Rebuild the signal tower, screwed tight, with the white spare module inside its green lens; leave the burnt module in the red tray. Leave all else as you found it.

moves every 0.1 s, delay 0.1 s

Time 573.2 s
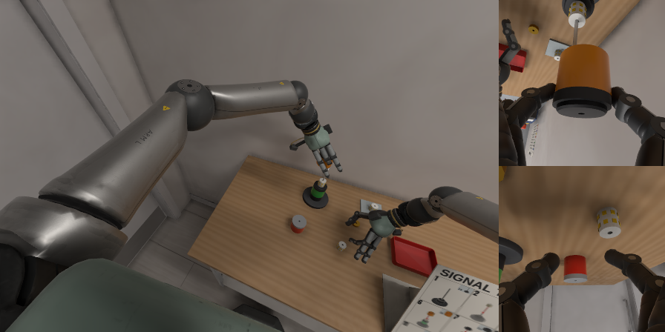C548 R599675321443582510482500402047t500467644i523600631m500532646r477602629e633574249 L574627374557582501499500600051t500537645i523415642m500468646r477420644e469550332

R493483534501515499500 L466527520500489500500i500500499r500502500
R493483534501514499500 L477539514500490499500
R494484533500514500500 L486549508500491500500i500500499
R494483533500515500500 L489555506500490500500i500504502
R493483534501515500500 L490557505500490500500i500506503
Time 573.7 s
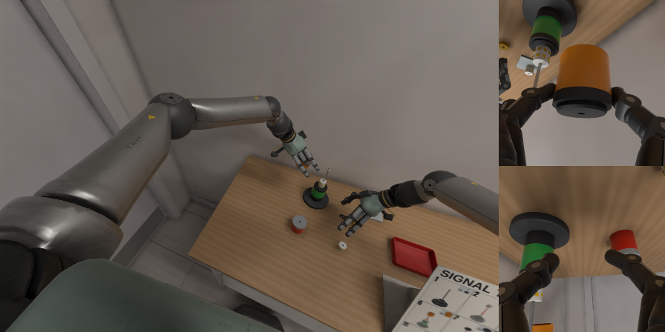C548 R597667340449582525456500410047t500467644i523600631m500532646r477602629e631574253 L560644385556582511480500598051t500537645i523416642m500468646r477423645e460560334

R492484532501514500500 L489555504500490500500
R492485529500513500500 L489555504501490500500
R495488521500510500500 L491547504501492499500
R496492512501506500500 L493535502501494500500
R498496505 L495521500501496500500
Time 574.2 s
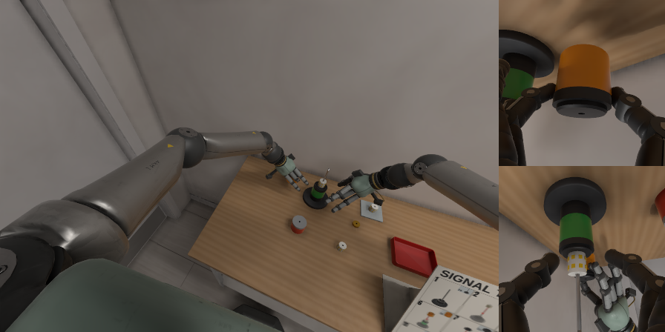C548 R594659357456582537435499424047t500467644i523600631m500532646r477602629e627574259 L555674388553582521463501593051t500537645i523422645m500468646r477423645e463579330

L498507499
hold
hold
hold
hold
R495500502t500501500i500502498m500499500 L498502499
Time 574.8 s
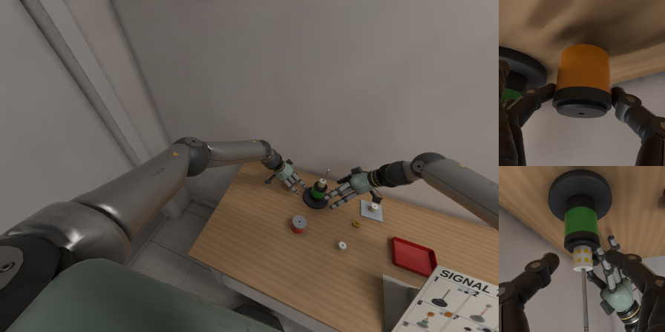C548 R594659359457582538434500425047t500467644i523600631m500532646r477602629e627574260 L554680389552582523460500592051t500537645i523422645m500468646r477423645e465583328

R490502506 L498506499
R483504512t500505500i500501499m500492499r500499501 L498510499
R479506516500501499500t500500501i500503497m500499500r500501500 L498511499t500485497m500524493
R479506516t500503500i500503497m500498500 L499509498t500495499m500509498e511506496
R484504512t500506499i500502498m500492498r500498502 L499504499t500501500m500500501
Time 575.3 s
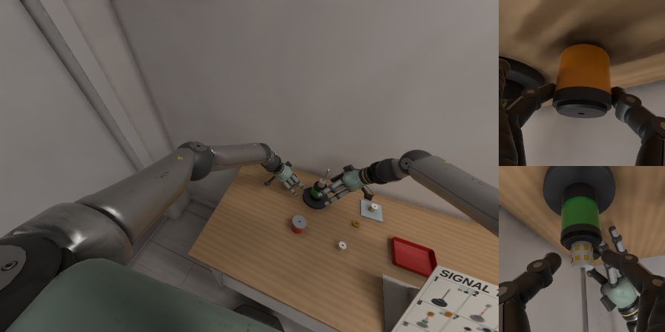C548 R588661365457582538433500425041t500469645i523599632m500528646r477603629e622576265 L553685389552582523460500592051t500537645i523422645m500468646r477423645e467586326

R491501506t500501500i500503497m500499500r500499500 Lm500499500
R496499501t500503501m500498501 L498500498t500501500
R498499499t500505500m500497501 Lm500500499
Rt500509500m500492500 Lt500503500i500497499m500497500r500497499
Rt500511500m500490500 Lt500507500i500490495m500492500r500490495
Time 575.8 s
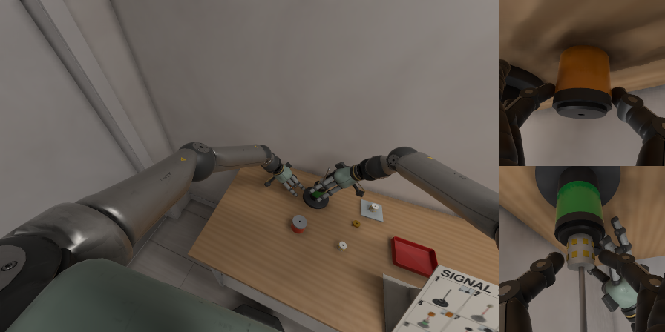C548 R583662368458582538433500426034t500473645i523599633m500524646r477599633e618577269 L554685389553582523460500592056t500539645i523422645m500465647r477423645e468586326

R499498499t500507498i500503498m500490497r500503497 L498498498t500512500i500486492m500489500r500486493
R499494499t500512495i500499500m500481492r500501500 L496494497t500507500i500483489m500492500r500486492
R499487499t500517492i500496503m500473486r500497502 L493489496t500503500i500487491m500496500r500488492
R499476498i500494505m500474488r500495504 L488483494t500499500i500490492r500489492
R498466498t500518493i500494505m500473488r500494505 L485479492r500491493
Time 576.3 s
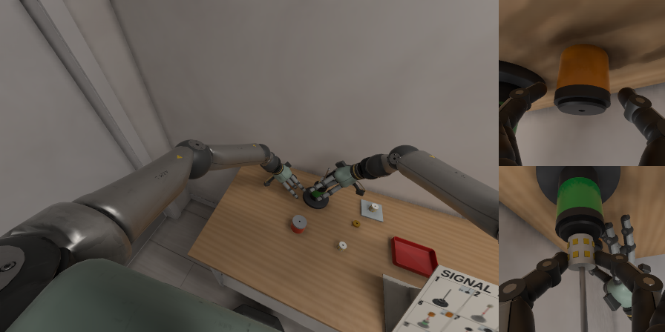C548 R583659368458582539433500426022t500479644i523597633m500518646r477597634e619575269 L552683388552582523460500592075t500548645i523404634m500455647r477407636e465584328

R498460498i500493505r500493505 L487481493i500496497
R499457499r500495503e504478503 L491487495
R499458499i500496503r500497502e503476503 L495493497
R499461498i500495503r500496502
R501467496499499501500i500496502r500495503
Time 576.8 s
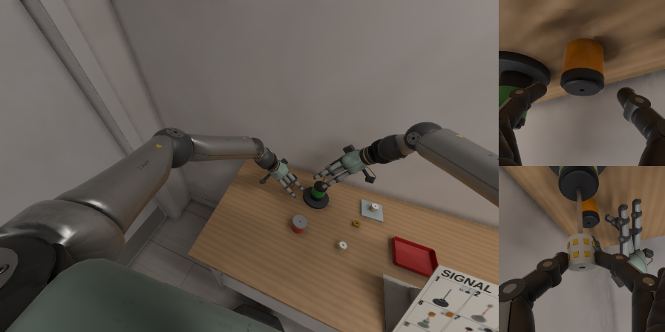C548 R583638368458582539433501426021t500480644i523590640m500518646r477589640e624565267 L547676386552582523460500592074t500547645i523397629m500455647r477398630e454578331

R505473492500498501500i500499501
R514483481500495500500i500498501r500496502
R522495470500493500500
R525508466500491500500i500499500 L500498498
R524521468500491500500i500499500r500498501 L502498497500501500500t500502500m500498500
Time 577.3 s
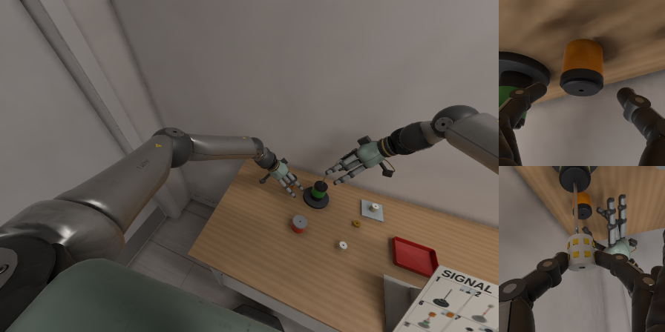C548 R589627361455582536438500421021t500480644i523584643m500518646r477582643e630559260 L547676386553582523460500592074t500547645i523397629m500455647r477398630e454578331

R517537478500491500500i500498501r500497501 L507497493500505500500
R510550487499492500500i500496502 L513495489500509500500m500498500
R505556492499492500500 L520493484500514500500
R504557493500493500500i500497501r500498501 L525491480500518500500
R504557492501493500500 L529490476500520500500
